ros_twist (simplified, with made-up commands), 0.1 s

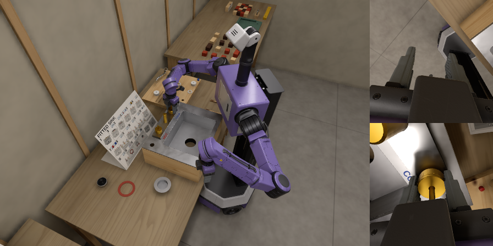R 410 -151 209, 0 0 -100, 63 -77 0, 41. L 340 398 327, 0 0 -100, 0 -100 0, 51. Base. Camera 540 917 1323, -13 -64 -76, -98 20 0

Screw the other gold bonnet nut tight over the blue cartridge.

right_twist: {linear: {x: 0.000, y: 0.000, z: 0.000}, angular: {x: 0.00, y: 0.00, z: 0.00}}
right_gripper: {position: 0.056}
left_twist: {linear: {x: 0.000, y: 0.000, z: 0.000}, angular: {x: 0.00, y: 0.00, z: 0.00}}
left_gripper: {position: 0.051}
cmd_vel: {linear: {x: 0.000, y: 0.000}, angular: {z: 0.00}}
